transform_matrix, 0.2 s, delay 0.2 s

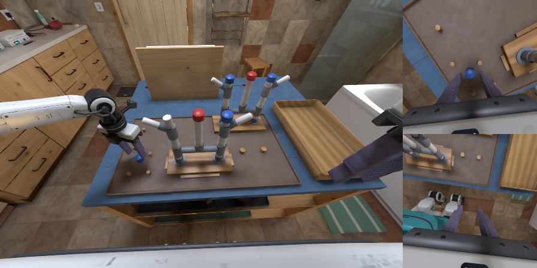R 241 -288 304, 0 0 -100, 2 -100 0, 45. L 459 263 58, 0 0 -100, -32 -95 0, 59. Base. Head -2 50. Camera 147 -3 543, 64 -2 -77, -3 -100 0
right matrix: 1.000 0.020 -0.001 0.241 0.020 -1.000 0.000 -0.288 -0.001 0.000 -1.000 0.304; gripper: 0.045
left matrix: 0.948 -0.317 0.002 0.459 -0.317 -0.948 -0.003 0.263 0.003 0.002 -1.000 0.058; gripper: 0.059
base: 0.000 0.000 0.000
head: -0.033 0.872

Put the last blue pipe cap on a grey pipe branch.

right matrix: 1.000 0.020 -0.001 0.242 0.020 -1.000 0.000 -0.288 -0.001 0.000 -1.000 0.304
left matrix: 0.948 -0.317 0.002 0.459 -0.317 -0.948 -0.003 0.262 0.003 0.002 -1.000 0.026
